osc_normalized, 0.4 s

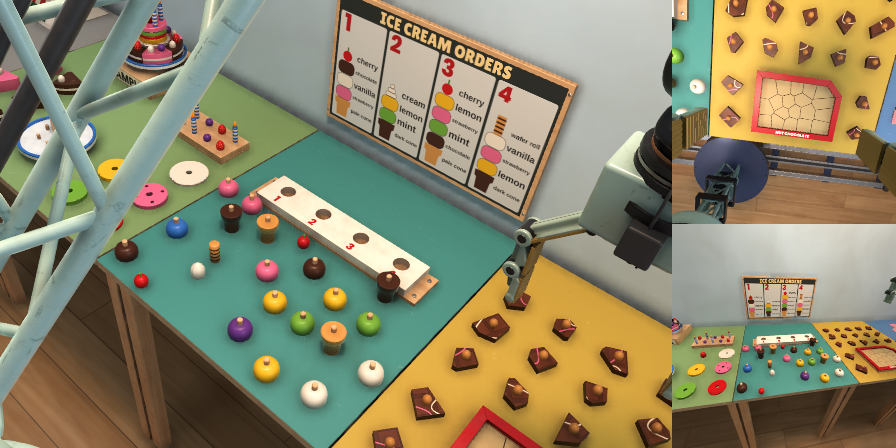R 612 -264 333, 0 0 -100, 0 -100 0, 176. Camera 62 -288 883, 60 43 -67, 64 -76 9

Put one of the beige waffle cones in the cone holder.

[-0.038, 0.579, -0.136, 0.000, 0.000, 0.000, -1.00]
